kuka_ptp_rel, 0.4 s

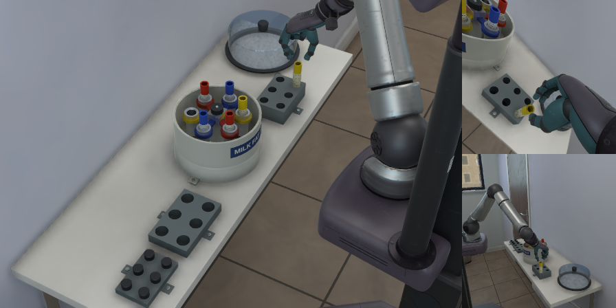R joints 37 44 -15 89 -118 -52 69, 494 -314 147, 0 0 -100, 93 37 0, 28, tips 15 25 124, 24 69 125, 6 69 125, -10 40 66, -22 39 59. Torso joints 716. Base. Camera -320 1060 1365, 43 -56 -71, -80 -60 0

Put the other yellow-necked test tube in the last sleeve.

PTP_REL {A1 0.17, A2 0.51, A3 0.19, A4 0.12, A5 0.37, A6 0.19, A7 -0.54}
GRIP(28.0)
